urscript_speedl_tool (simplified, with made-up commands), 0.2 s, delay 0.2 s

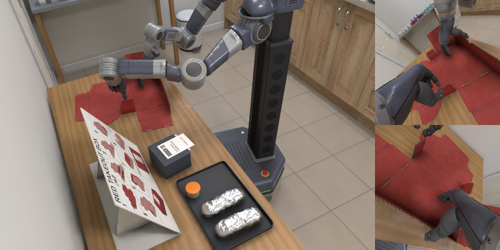R -224 880 1292, 32 95 9, -91 33 -24, 96, tips 15 -9 123, 21 105 125, 4 106 125, -12 106 122, -28 105 102. L -318 819 1099, 7 100 1, 26 -1 -97, 2, tips 16 -34 122, 17 -58 123, 7 -44 73, -10 -41 65, -22 -39 59. Base. Camera 916, -4 67 74, 100 6 0

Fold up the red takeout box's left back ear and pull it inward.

right: speedl(in_tool([0.000, 0.000, 0.000, 0.00, 0.00, 0.00]), a=5)
right: rq_move(0)
right: set_thumb([0.000, 0.000, 0.000])
right: set_index([0.000, 0.000, 0.000])
right: set_middle([0.000, 0.000, 0.000])
right: set_ring([0.000, 0.000, 0.000])
right: set_little([0.000, 0.000, 0.000])
left: speedl(in_tool([-0.010, 0.000, 0.036, 0.00, 0.00, 0.00]), a=5)
left: rq_move(214)
left: set_thumb([-0.005, 0.044, 0.011])
left: set_index([-0.008, -0.042, 0.012])
left: set_middle([-0.002, 0.000, 0.008])
left: set_ring([0.000, 0.003, 0.008])
left: set_little([0.003, -0.002, 0.005])
set_base([0.000, 0.000, 0.00])
